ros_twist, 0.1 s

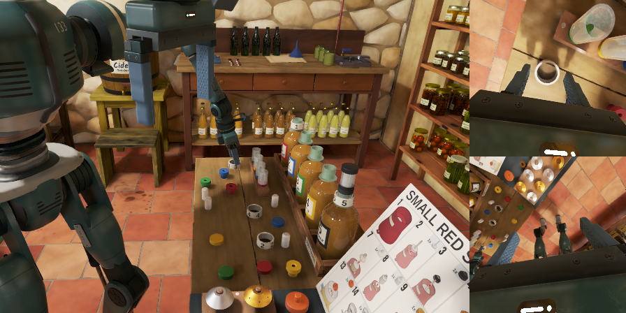R 526 -69 508, 0 0 -100, 0 -100 0, 110. L 213 630 39, 18 19 -97, 72 -70 0, 61. Base. Camera 813 -419 655, -44 77 -45, 86 51 3

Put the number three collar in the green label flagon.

right_twist: {linear: {x: 0.000, y: 0.000, z: 0.000}, angular: {x: 0.00, y: 0.00, z: 0.00}}
right_gripper: {position: 0.110}
left_twist: {linear: {x: 0.000, y: -0.001, z: -0.055}, angular: {x: 0.00, y: 0.00, z: 0.00}}
left_gripper: {position: 0.061}
cmd_vel: {linear: {x: 0.000, y: 0.000}, angular: {z: 0.00}}
